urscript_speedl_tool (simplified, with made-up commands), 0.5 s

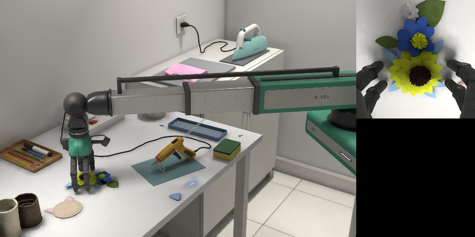R -307 795 1282, 0 100 0, 4 0 -100, 101, tips 18 -59 147, 18 58 147, -18 58 147, -18 -58 147. Camera 1555, -1 42 91, 100 2 0

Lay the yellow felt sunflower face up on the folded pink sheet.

speedl(in_tool([0.001, 0.000, 0.005, -0.01, -0.01, 0.00]), a=5)
rq_move(49)
set_thumb([0.000, 0.000, 0.000])
set_index([0.000, 0.000, 0.000])
set_middle([0.000, 0.000, 0.000])
set_ring([0.000, 0.000, 0.000])
